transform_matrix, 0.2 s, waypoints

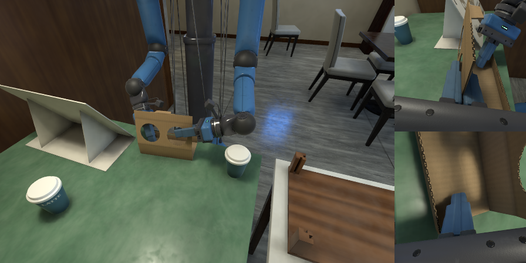R 425 -173 19, 52 30 -80, 85 -13 51, 0. L 490 -45 120, -8 -96 -26, -95 15 -26, 6. Base. Camera 997 55 557, -76 -5 -65, -6 100 -2
right matrix: -0.046 0.852 0.521 0.425 0.945 -0.131 0.299 -0.173 0.324 0.506 -0.800 0.019; gripper: 0.000
left matrix: -0.289 -0.954 -0.077 0.490 -0.227 0.146 -0.963 -0.045 0.930 -0.261 -0.259 0.120; gripper: 0.006
base: 0.000 0.000 0.000

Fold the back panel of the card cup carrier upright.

right matrix: -0.042 0.858 0.511 0.415 0.944 -0.133 0.302 -0.172 0.327 0.495 -0.805 0.035
left matrix: -0.430 -0.902 -0.036 0.481 -0.213 0.141 -0.967 -0.044 0.877 -0.408 -0.253 0.113; gripper: 0.000
